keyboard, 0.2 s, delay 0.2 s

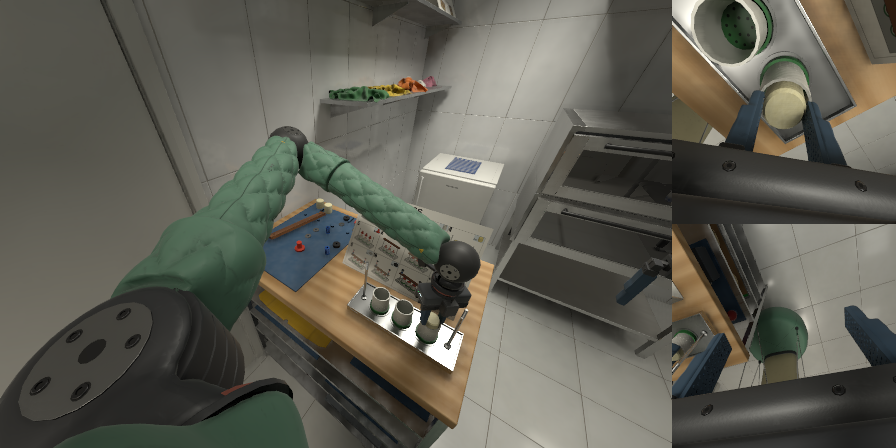R 564 342 218, 0 100 0, 74 0 -67, 110. L 253 546 347, 0 100 0, 100 0 8, 38. Base. Head 42 34. Camera 1542, 0 57 82, 100 1 0

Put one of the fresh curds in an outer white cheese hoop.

L> z15
